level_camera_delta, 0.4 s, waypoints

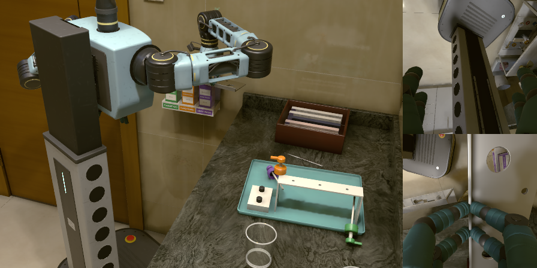R 36 662 1513, 1 100 -2, 52 1 85, 0, tips 19 -6 129, 19 7 130, -19 7 130, -19 -6 130. L -354 854 1558, -3 83 -56, 96 -12 -24, 112, tips 19 66 131, 19 -66 131, -19 -66 131, -19 66 131. Base. Camera 1644, 1 51 86, 100 -1 0

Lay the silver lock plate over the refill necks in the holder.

R414513599501475501500t500535470i500454447m500454446r500547443 L499500500500500500500 B500500500
